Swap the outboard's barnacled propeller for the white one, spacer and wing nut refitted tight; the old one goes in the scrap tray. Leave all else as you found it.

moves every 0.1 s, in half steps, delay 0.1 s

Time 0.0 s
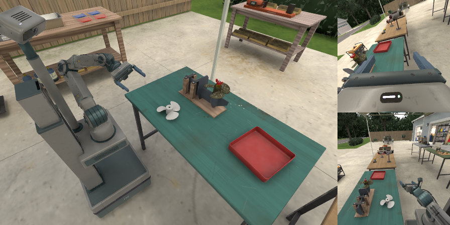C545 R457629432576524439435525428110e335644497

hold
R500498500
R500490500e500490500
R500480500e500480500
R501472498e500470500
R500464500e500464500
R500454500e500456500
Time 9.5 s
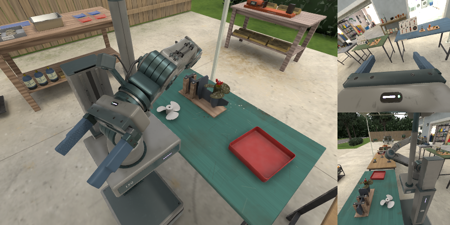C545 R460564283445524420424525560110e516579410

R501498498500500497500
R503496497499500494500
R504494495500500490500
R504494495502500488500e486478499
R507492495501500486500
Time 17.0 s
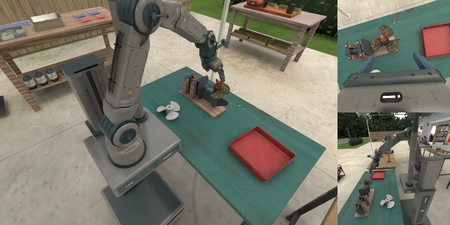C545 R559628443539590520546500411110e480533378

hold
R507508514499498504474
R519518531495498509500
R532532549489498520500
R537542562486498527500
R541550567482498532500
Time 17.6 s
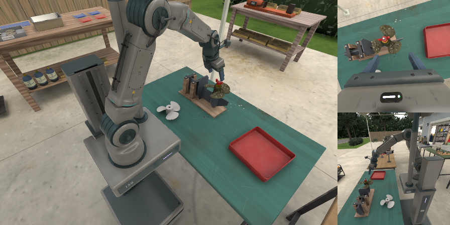C545 R564632450530594516548500412084e492541386

R542554566480498533500
R537556559480498533500
R530558548484498529500
R519564531490500518500
R509566518496500507500
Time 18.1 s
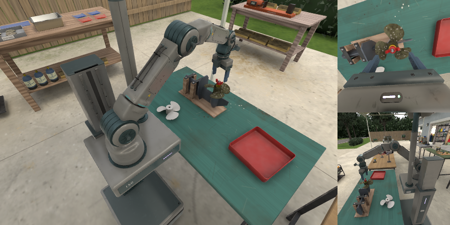C545 R573646465502600501549500413084e513567403

R501558506e510528519
R502544501500500500500e503516513
R500524500
hold
hold
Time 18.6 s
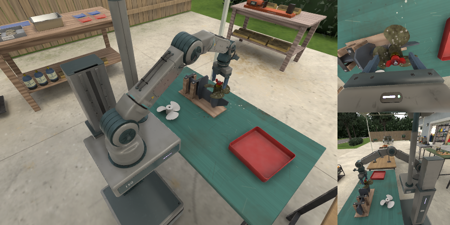C545 R574658466500600500549500413084e515572406

R500498500
R501498498500500500486
R505484497
R509470495
R518474500
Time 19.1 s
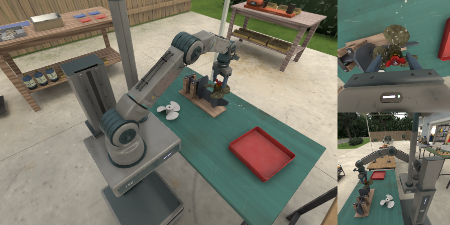C545 R574656466500600500549500413070e515571405

R524490502
R524500493
R517500480
R500498474
R485498480
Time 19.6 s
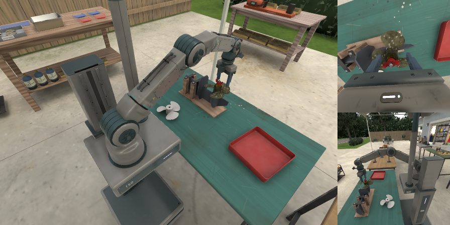C545 R579654464500600500549500413070e517572404

R474500484
R468500482
R460500470
R463498460
R491498448
